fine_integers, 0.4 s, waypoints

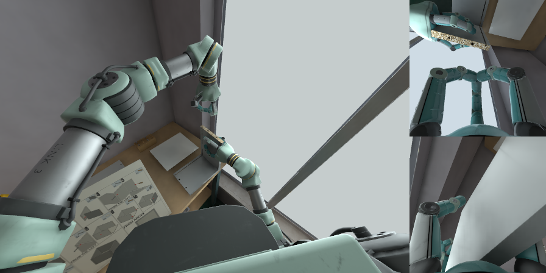R 558 -115 986, 86 51 -8, -51 86 -3, 50, tips 0 -33 146, 28 17 146, -28 16 146. L 588 -118 1142, 15 -6 -99, 23 97 -3, 0, tips 0 6 129, 6 -6 129, -6 -6 129. Base. Head -10 46. Camera 105 -16 1499, 68 -12 -72, -17 -98 0
55758,-11490,98564,-4640,15986,3878,4964,0,-3289,14621,2837,1677,14604,-2817,1645,14650,58850,-11806,114167,3374,29632,-655,0,0,640,12907,605,-553,12889,-619,-601,12929,0,0,0,-1749,8007

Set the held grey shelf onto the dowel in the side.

54904,-11930,98600,-4644,16011,3861,4971,0,-3270,14617,2874,1678,14603,-2894,1719,14637,58837,-11782,114165,3374,29631,-670,410,0,997,13156,828,-806,13144,-798,-845,13091,1,-1,-3,-1738,8009
